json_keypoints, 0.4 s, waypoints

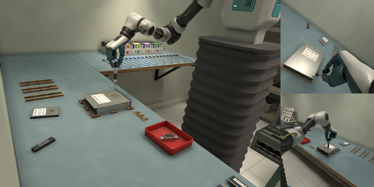R 413 -376 964, 1 5 -100, 98 -18 0, 5, tips 15 32 124, 16 60 125, 6 44 66, -10 40 59, -20 38 54. Base. Camera 968 363 1226, -65 -65 -40, -73 67 9
{"arm": {"points": [411.6, -382.0, 1084.2, 400.8, -374.1, 964.3, 425.0, -378.6, 964.3], "thumb": [15.2, 32.3, 124.1], "index": [16.0, 59.6, 124.8], "middle": [6.3, 44.2, 66.2], "ring": [-9.6, 40.0, 59.0], "little": [-20.1, 38.5, 54.0]}, "base": [0.0, 0.0, 0.000]}

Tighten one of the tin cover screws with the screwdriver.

{"arm": {"points": [407.0, -376.9, 1083.2, 407.3, -366.5, 963.3, 416.6, -384.2, 963.4], "thumb": [16.9, 43.4, 120.7], "index": [17.5, 49.8, 121.5], "middle": [6.2, 44.2, 66.1], "ring": [-9.9, 40.4, 59.0], "little": [-19.4, 38.8, 54.3]}}
